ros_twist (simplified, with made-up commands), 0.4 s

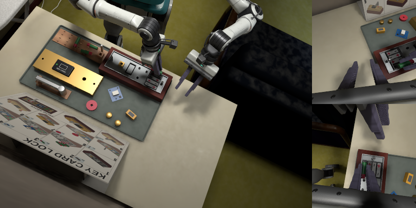R 463 185 105, 7 31 -95, 98 -21 0, 14. L 530 306 123, 48 -21 -85, -41 -91 0, 41. Base. Camera 944 121 1044, -33 9 -94, -21 96 16

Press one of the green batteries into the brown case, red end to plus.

right_twist: {linear: {x: 0.001, y: 0.012, z: -0.020}, angular: {x: 0.00, y: 0.00, z: 0.03}}
right_gripper: {position: 0.009}
left_twist: {linear: {x: 0.000, y: 0.000, z: 0.000}, angular: {x: 0.00, y: 0.00, z: 0.00}}
left_gripper: {position: 0.041}
cmd_vel: {linear: {x: 0.000, y: 0.000}, angular: {z: 0.000}}
